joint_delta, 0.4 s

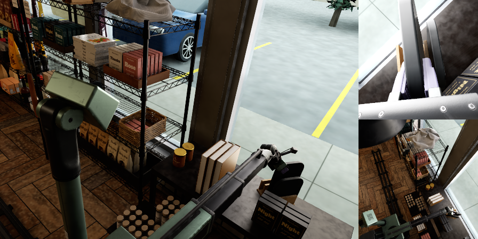R joints 3 197 197 -29 -54 -137, 946 -123 137, 56 -42 -71, -60 -80 1, 18. Torso joints 673. Base. Camera -265 -270 1007, 71 49 -51, 61 -78 10

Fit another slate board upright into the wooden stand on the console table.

R499499499491507506482 T496 B500500500
